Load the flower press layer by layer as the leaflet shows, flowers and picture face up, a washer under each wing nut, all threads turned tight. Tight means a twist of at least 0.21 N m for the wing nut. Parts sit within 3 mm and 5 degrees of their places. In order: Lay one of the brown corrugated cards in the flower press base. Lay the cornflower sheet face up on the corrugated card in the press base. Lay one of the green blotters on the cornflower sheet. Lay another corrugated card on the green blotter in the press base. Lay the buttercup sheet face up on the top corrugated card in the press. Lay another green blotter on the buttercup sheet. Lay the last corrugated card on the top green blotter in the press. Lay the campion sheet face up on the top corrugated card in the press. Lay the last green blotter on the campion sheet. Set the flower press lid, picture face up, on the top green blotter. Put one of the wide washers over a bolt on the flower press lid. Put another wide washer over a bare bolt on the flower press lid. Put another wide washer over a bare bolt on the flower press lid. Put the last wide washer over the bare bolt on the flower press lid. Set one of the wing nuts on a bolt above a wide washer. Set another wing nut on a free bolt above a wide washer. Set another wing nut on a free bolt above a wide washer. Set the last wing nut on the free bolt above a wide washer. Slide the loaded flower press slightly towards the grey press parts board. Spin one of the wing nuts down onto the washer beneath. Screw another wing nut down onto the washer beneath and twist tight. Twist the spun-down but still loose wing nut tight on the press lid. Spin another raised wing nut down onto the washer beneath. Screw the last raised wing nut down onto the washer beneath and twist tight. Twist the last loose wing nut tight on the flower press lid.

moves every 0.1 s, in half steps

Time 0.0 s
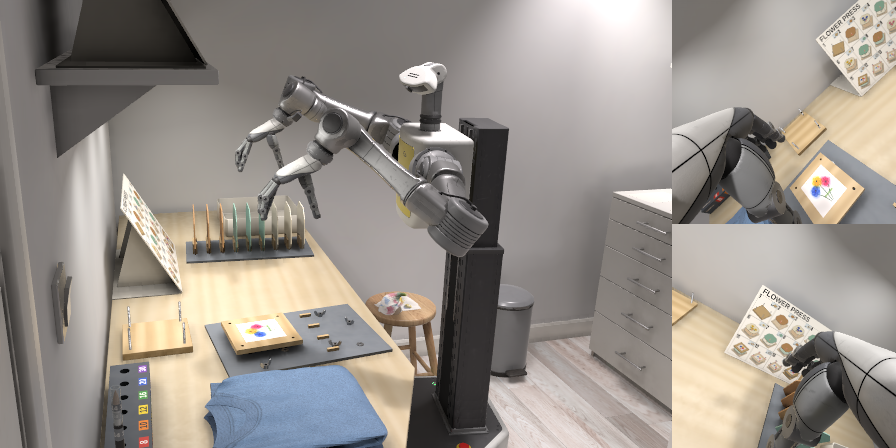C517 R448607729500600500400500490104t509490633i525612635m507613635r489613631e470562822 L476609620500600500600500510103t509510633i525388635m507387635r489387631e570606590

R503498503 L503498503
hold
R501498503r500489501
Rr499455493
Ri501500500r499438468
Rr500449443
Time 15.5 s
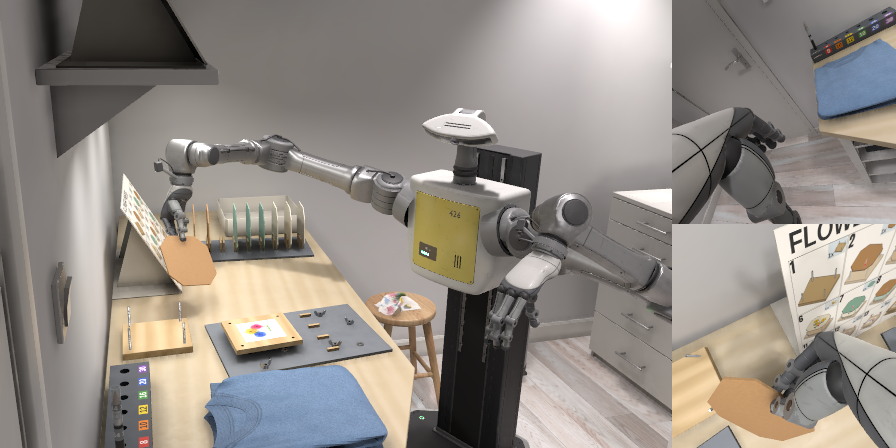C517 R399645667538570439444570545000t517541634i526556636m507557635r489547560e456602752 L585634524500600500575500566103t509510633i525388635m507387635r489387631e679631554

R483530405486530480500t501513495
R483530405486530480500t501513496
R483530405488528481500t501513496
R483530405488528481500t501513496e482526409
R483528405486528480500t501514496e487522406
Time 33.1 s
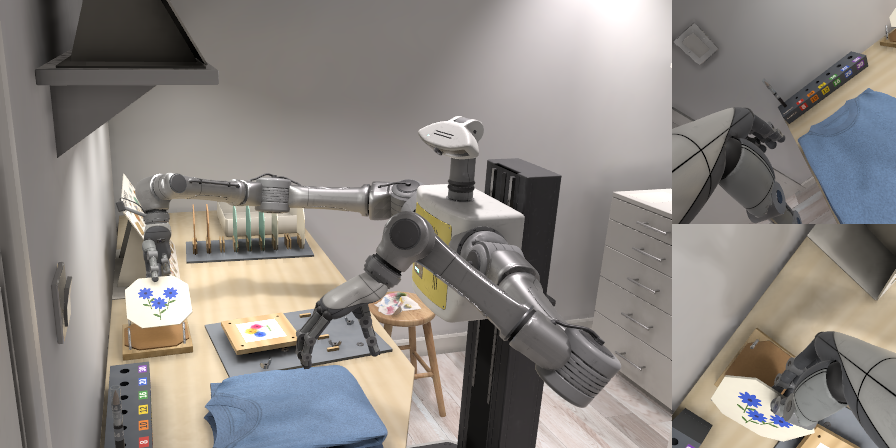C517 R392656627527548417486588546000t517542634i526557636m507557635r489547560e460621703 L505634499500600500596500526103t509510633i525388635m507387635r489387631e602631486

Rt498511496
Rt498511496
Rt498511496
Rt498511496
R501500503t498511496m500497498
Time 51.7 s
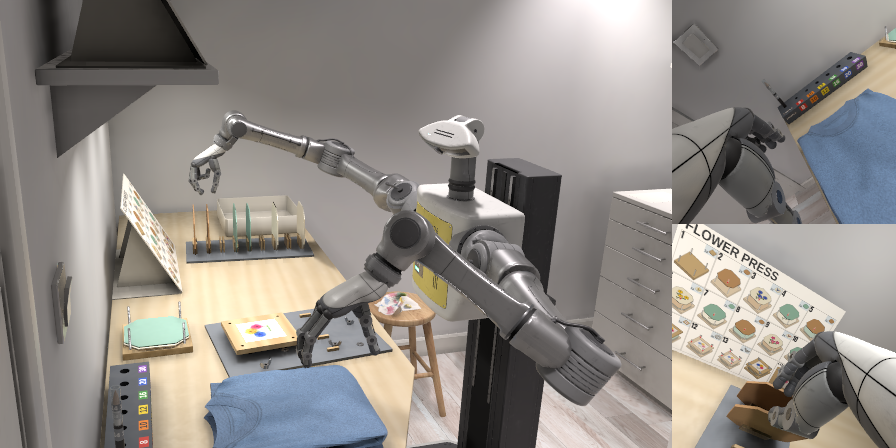C517 R399635766508599494401507488022t515531634i526569636m506569636r489543571e504608774 L505634500500600500596500526103t509510633i525388635m507387635r489387631e602631486

R493566555511480517500e520512516
R498560531505490510500
R500532513502496505500
hold
R503498499
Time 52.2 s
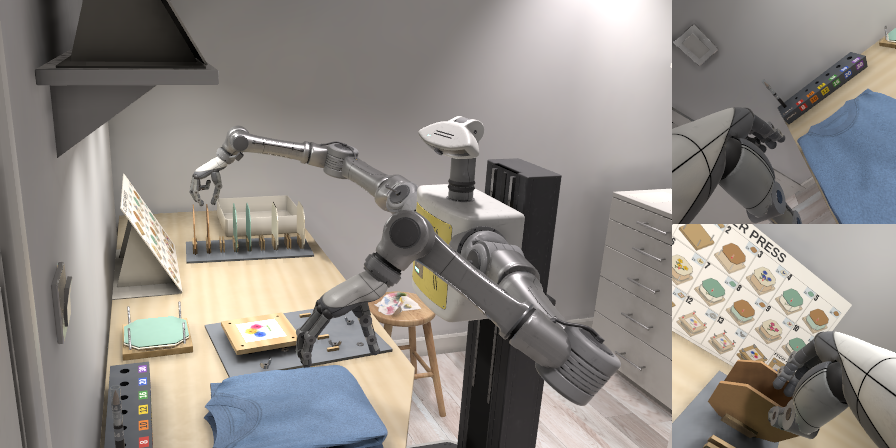C517 R397646775500600499402500478022t515531634i526569636m506569636r489543571e508611777 L505634500500600500596500526103t509510633i525388635m507387635r489387631e602631486

hold
hold
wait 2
R503498497
R502498494
hold
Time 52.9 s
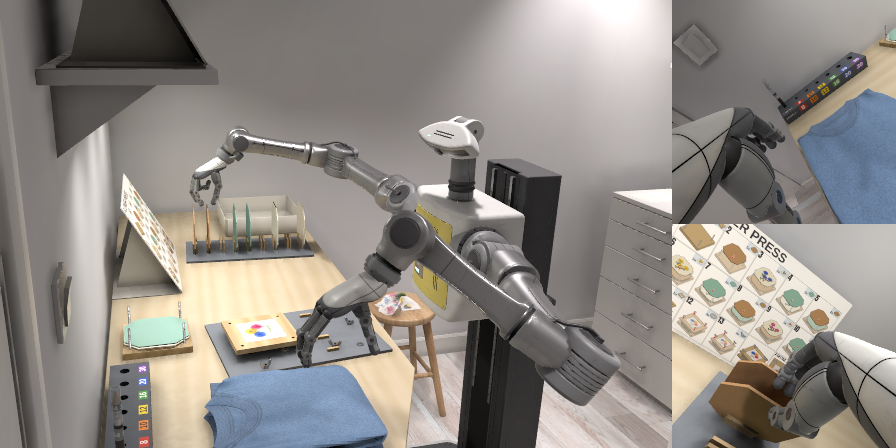C517 R397647774500600500402500478022t515531634i526569636m506569636r489543571e508611777 L505634500500600500596500526103t509510633i525388635m507387635r489387631e602631486

hold
hold
R504522501t500503500i500496500m500497500
R504542501500498500500t501505500i500494500m500494500
R504534501t501505500i500494500
R502514501t501504500i500494500m500494500
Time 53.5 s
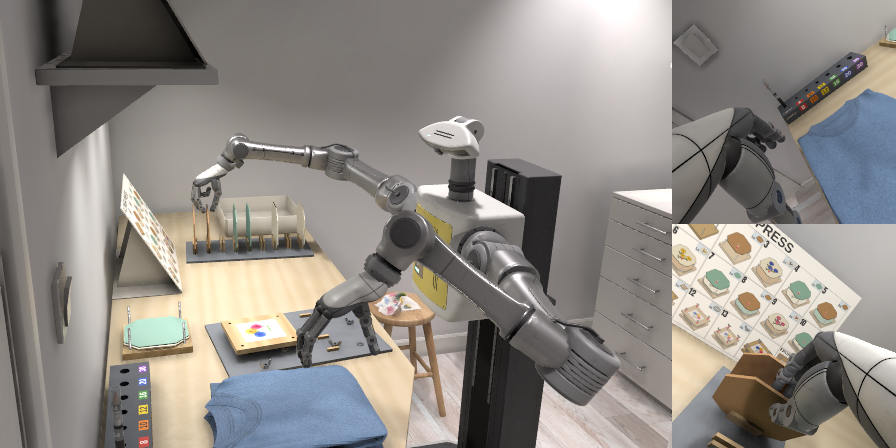C517 R398653774500600499403500478012t516536634i526564636m506564636r489543571e509612778 L505634500500600500596500526103t509510633i525388635m507387635r489387631e602631486

Rt501504500i500494500m500494500
R503498499t501504500i500493499m500494499
Rt501504500i500494499m500494499
R503490499t500501500i500498500m500499500
R503456497500502500500t500505498i499498499m500499499
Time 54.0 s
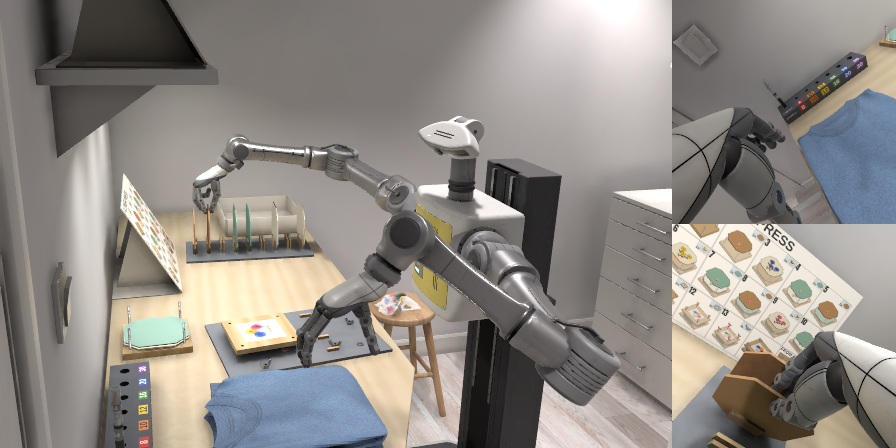C517 R398653774500600500403500478002t517539635i526557636m506557636r489543571e509612778 L505634500500600500596500526103t509510633i525388635m507387635r489387631e602631486

R504420489499504497500t501510496i498496498m500497498r500501497
R507414462495514490500t501513495i498494497m500495497r500500497
R513428434490524481500t501512496r500500497
R515438421488528479500t501511497r500500497
R516444419487528476500t501511497m499495498r500500497
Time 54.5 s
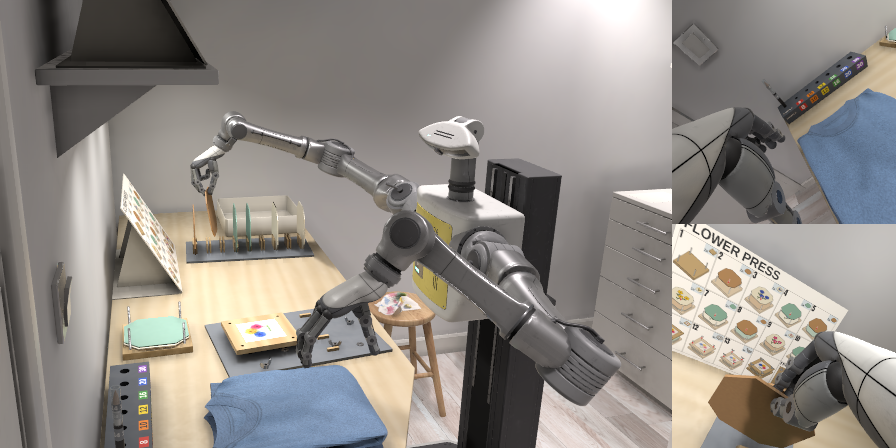C517 R400634762511599492401510493000t517541634i525557635m507557635r489544567e503608774 L505634499500600500596500526103t509510633i525388635m507387635r489387631e602631486

R512454417487528476500t501511497r500501497
R507468413487528478500t501511496r500501497e455492465
R504484410488526479500t500510496m500494497r500501497e457496466
R500498409488524479500t500510496r500501497e454504462
R495512407488524481500t500510497e453510460
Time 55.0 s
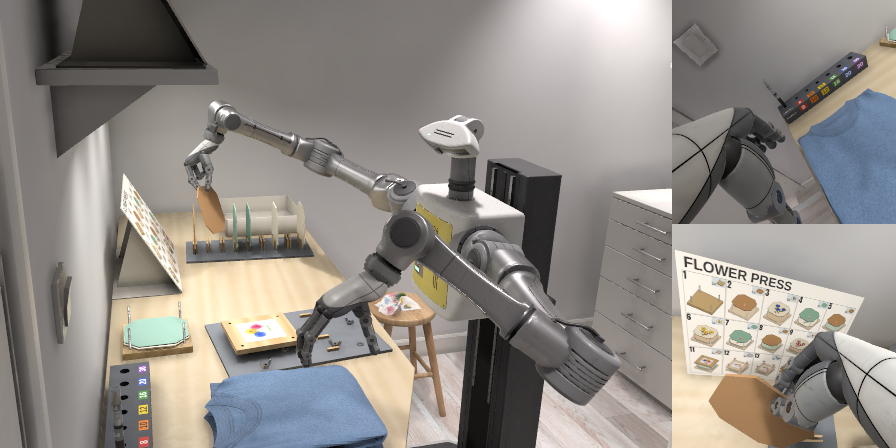C517 R402627737527593476406531516000t517541634i525557635m507557635r489545562e492607765 L505634499500600500596500526103t509510633i525388635m507387635r489387631e602631486

R491522406490524481500t500511497r500501499e455514459
R489526405490524481500t500511497r500501499
R489526405489524483500t500511496
R492528404489522483500t500511496
R492526404489522483500t500511496
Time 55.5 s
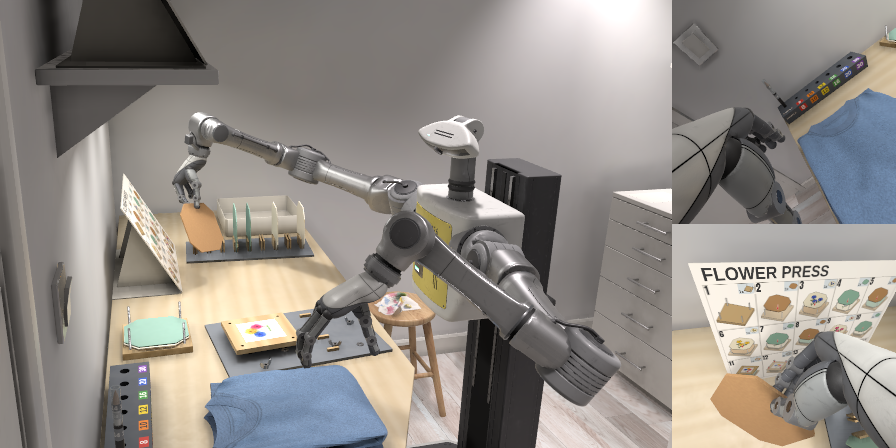C517 R399634710535585460418548532000t517541634i525557635m507557635r489546560e481611754 L505634499500600500596500526103t509510633i525388635m507387635r489387631e602631486

R491526406490524481500t500511496
R491526406490524481500t500511496
R492528404489524483500t500511496
R491528406489524483500t500511496
R491526406489524483500t500511496
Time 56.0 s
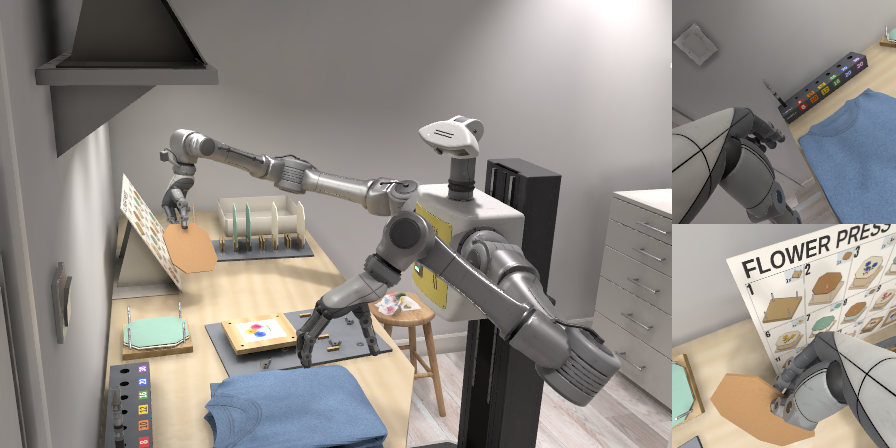C517 R397641683538574444437565543000t517541634i525557635m507557635r489546560e471616739 L505634499500600500596500526103t509510633i525388635m507387635r489387631e602631486

R491526406489524483500t500511496e471514439
R493526406489522483500t500511496i499494498e471510437
R493526406489522483500t500511496
R493528406489524483500t500511496
R493528406488524481500t500511497
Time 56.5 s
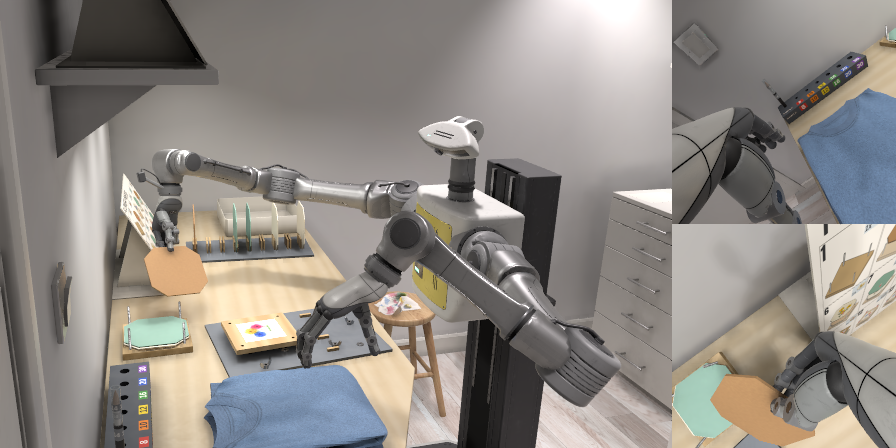C517 R394649656535561429459578547000t517541634i526557635m507557635r489546560e463620722 L505634499500600500596500526103t509510633i525388635m507387635r489387631e602631486

R493526406487524483500t500511497
R493526406489524483500t500511496
R495526407491524484500t500511496
R495524413491522484500t500511496
R497516448493514489500t500511496
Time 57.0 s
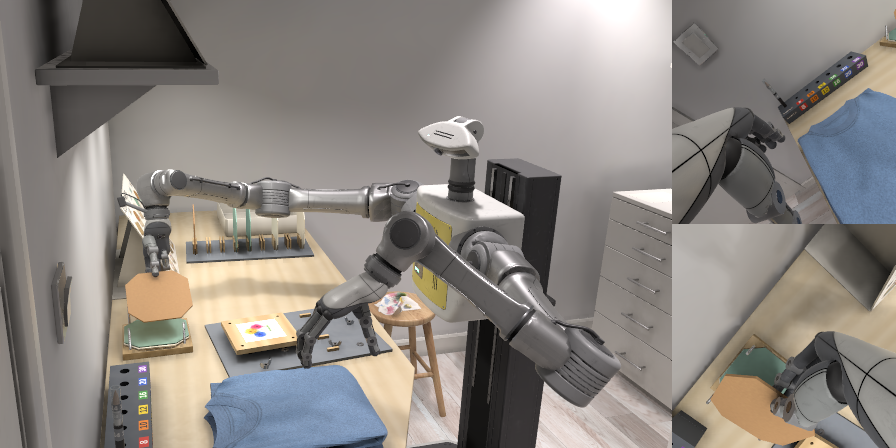C517 R391656629528548417484588545000t517541634i526557635m507557635r489546560e460625703 L505634499500600500596500526103t509510633i525388635m507387635r489387631e602631486

R500504483t500511496
R501498503499502502500t500511496
Rt500511496
Rt500511496
Rt500511496
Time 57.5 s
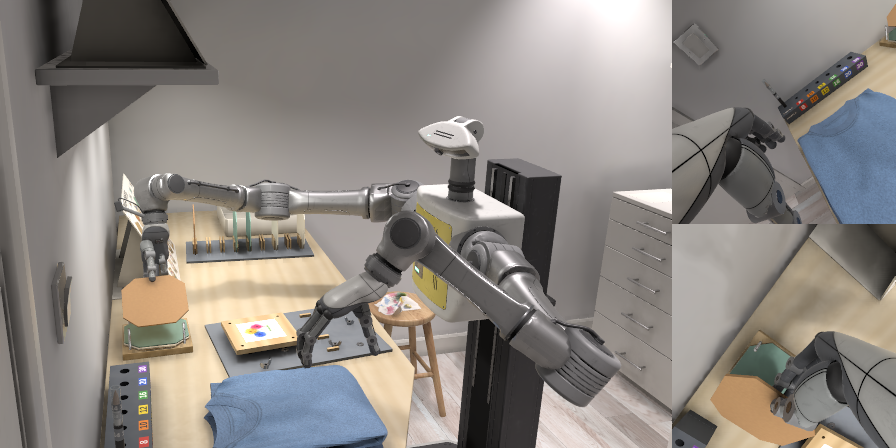C517 R391657627526547416486588545000t517541634i526557635m507557635r489546560e459625701 L505634499500600500596500526103t509510633i525388635m507387635r489387631e602631486

Rt500511496
Rt500511497
R502498505t500511497
R504498508t500511496
Rt500511496
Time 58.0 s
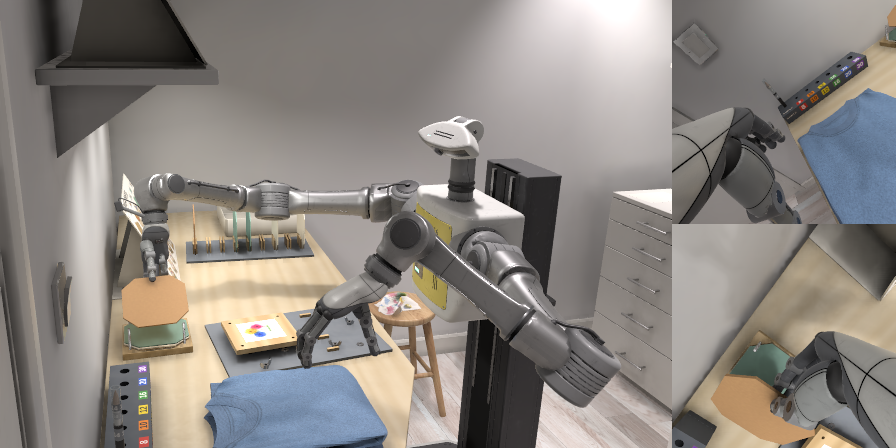C517 R391657627526547416486588545000t517541634i526557635m507557635r489546560e459625702 L505634499500600500596500526103t509510633i525388635m507387635r489387631e602631486

Rt500511496
Rt500511496
Rt499511496
R501512503498500499500t499511496
R501540504494502500500t499511496
R501556504489502500500t499511496
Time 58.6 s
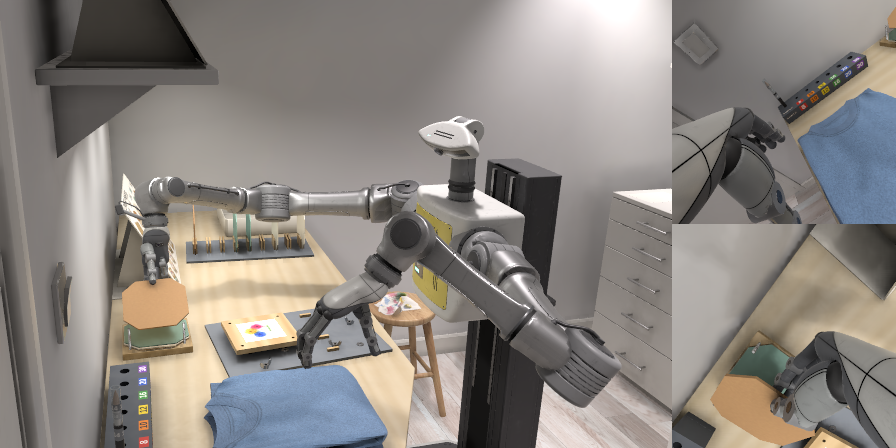C517 R391661627526545415486589543000t517541634i526557635m507557635r489546560e460628703 L505634499500600500596500526103t509510633i525388635m507387635r489387631e602631486

R501552504487502500500t499511496e502534511
R501540504490502499500t499511496
R503534503490500499500t499511496
R504524501492500499500t499511496
R503514503t499511496
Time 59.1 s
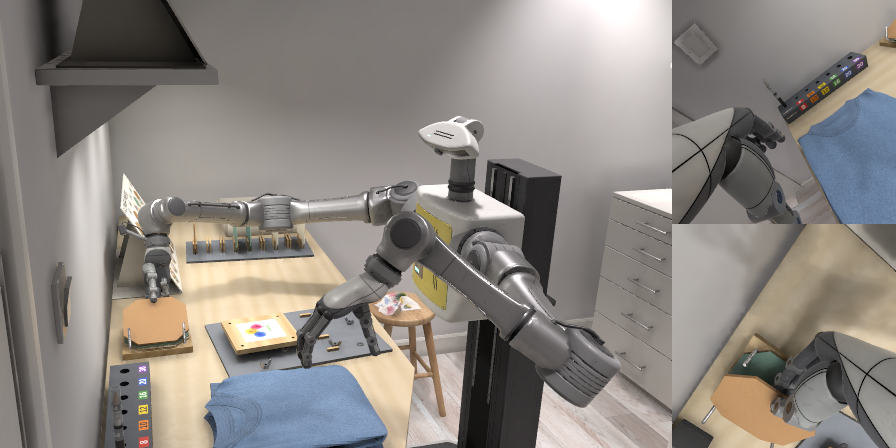C517 R391672627525537411488593535000t517541634i526557635m507557635r489546560e461636706 L505634499500600500596500526103t509510633i525388635m507387635r489387631e602631486

Rt499511497
R501498503t499511497
Rt499511496
Rt499511496
Rt499511496
